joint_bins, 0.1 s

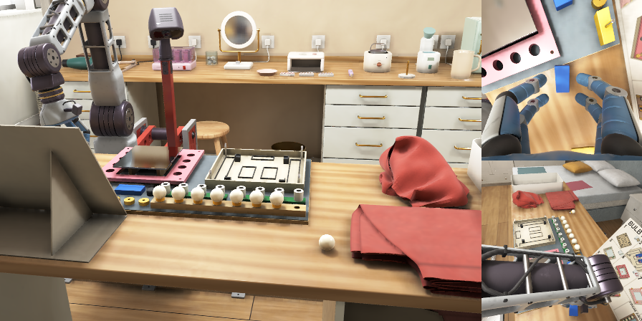R joints -4 4 115 12 61 17, 737 72 887, 1 18 -98, 94 -32 -5, 45, tips 18 -30 147, 18 31 147, -18 31 147, -18 -30 147. Torso joints 180. Base. Camera 1787 699 1314, -92 -15 -37, -16 99 -2

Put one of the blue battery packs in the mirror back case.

128 130 132 129 122 127 91 128 128 128 128 128 128 128 128 128 128 128 128 128 128 128 128
